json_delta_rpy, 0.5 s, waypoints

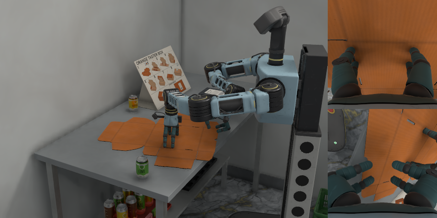R 314 9 60, 45 0 -89, 86 27 44, 34, tips 19 -25 110, 19 25 109, -19 25 109, -19 -25 110. L 499 54 15, 0 0 -100, 1 -100 0, 112, tips 19 66 131, 19 -66 131, -19 -66 131, -19 66 131. Base. Camera 163 1829 922, 19 -90 -38, -98 -20 0

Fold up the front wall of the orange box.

{"right": {"position": {"x": -20.3, "y": 42.4, "z": -30.2}, "rotation": {"roll": 8.3, "pitch": -5.1, "yaw": -13.1}, "thumb": {"thumb_x": 0.0, "thumb_y": -0.4, "thumb_z": 0.5}, "index": {"index_x": 0.0, "index_y": 0.2, "index_z": -0.6}, "middle": {"middle_x": 0.0, "middle_y": 0.3, "middle_z": 0.1}, "ring": {"ring_x": 0.0, "ring_y": -0.3, "ring_z": -0.6}}, "left": {"position": {"x": 0.5, "y": 1.2, "z": -6.5}, "rotation": {"roll": 0.0, "pitch": 0.1, "yaw": 0.0}, "thumb": {"thumb_x": 0.0, "thumb_y": -2.2, "thumb_z": 0.6}, "index": {"index_x": 0.0, "index_y": 1.6, "index_z": 0.9}, "middle": {"middle_x": 0.0, "middle_y": 1.7, "middle_z": 0.8}, "ring": {"ring_x": 0.0, "ring_y": -3.6, "ring_z": 1.5}}}
